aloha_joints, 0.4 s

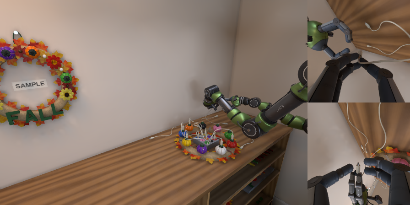R joints -12 3 107 8 -21 -154, 662 -34 166, 64 54 -54, -74 24 -63, 21, tips 0 -20 129, 12 19 130, -12 18 130. L joints -4 27 93 16 -87 -95, 681 31 191, 19 -84 -50, 53 52 -67, 0, tips 0 6 144, 12 -8 147, -12 -1 145. Torso joints 612. Base. Camera -89 1071 630, 81 -50 -31, -53 -85 -3
[-0.074, 0.466, 1.619, 0.278, -1.526, -1.665, 0.00, 0.000, 0.006, 0.144, 0.012, -0.008, 0.147, -0.012, -0.001, 0.145, -0.213, 0.055, 1.866, 0.148, -0.360, -2.691, 0.17, 0.000, -0.020, 0.129, 0.012, 0.019, 0.130, -0.012, 0.018, 0.130, 0.612, 0.000, 0.000, 0.000]

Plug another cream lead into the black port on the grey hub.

[-0.020, 0.417, 1.823, 0.089, -1.750, -1.889, 0.00, 0.000, -0.007, 0.137, 0.012, 0.007, 0.141, -0.012, 0.007, 0.141, -0.221, 0.057, 1.999, 0.055, -0.763, -2.745, 0.17, 0.000, -0.020, 0.129, 0.012, 0.019, 0.130, -0.012, 0.019, 0.130, 0.612, 0.000, 0.000, 0.000]
